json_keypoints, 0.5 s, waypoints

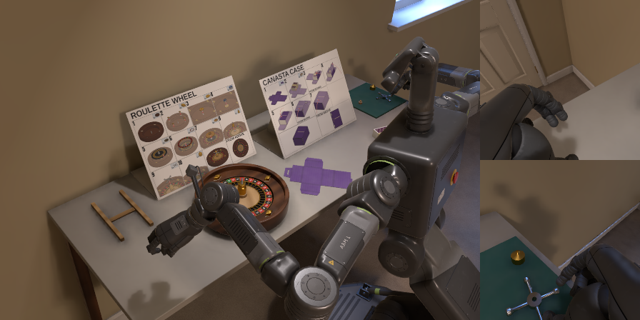R 348 -757 835, 44 12 -89, 25 -97 0, 21, tips 15 22 124, 15 72 125, 6 44 75, -10 40 66, -21 39 60. L 437 541 928, 38 -14 -92, -36 -93 0, 44, tips 15 -17 124, 24 -76 125, 6 -76 125, -10 -40 66, -21 -38 59. Base. Camera -211 1104 1824, 48 -64 -60, -80 -60 1
{"right": {"points": [295.1, -770.9, 942.0, 343.1, -737.0, 835.4, 353.4, -777.0, 835.3], "thumb": [15.4, 21.7, 124.3], "index": [15.5, 72.4, 125.4], "middle": [6.4, 43.5, 74.6], "ring": [-9.9, 40.3, 65.7], "little": [-20.8, 39.1, 59.8]}, "left": {"points": [392.1, 557.6, 1037.8, 425.7, 510.8, 927.8, 448.8, 570.4, 928.1], "thumb": [15.2, -17.4, 124.2], "index": [23.9, -76.4, 125.4], "middle": [6.1, -76.3, 125.1], "ring": [-10.3, -40.2, 65.8], "little": [-21.4, -38.4, 59.1]}, "base": [0.0, 0.0, 0.000]}

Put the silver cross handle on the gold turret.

{"right": {"points": [322.8, -761.7, 909.4, 370.5, -727.4, 802.7, 381.1, -767.9, 802.6], "thumb": [15.3, 22.5, 124.3], "index": [15.4, 71.9, 125.3], "middle": [6.4, 43.6, 74.7], "ring": [-10.4, 40.5, 66.0], "little": [-20.4, 39.1, 59.9]}, "left": {"points": [392.6, 557.6, 1037.8, 426.1, 510.7, 927.8, 449.2, 570.2, 927.9], "thumb": [15.7, -17.2, 124.2], "index": [23.9, -77.0, 125.4], "middle": [5.9, -76.7, 125.2], "ring": [-10.4, -40.5, 65.2], "little": [-20.8, -38.6, 58.9]}, "base": [-0.1, -0.1, 0.000]}
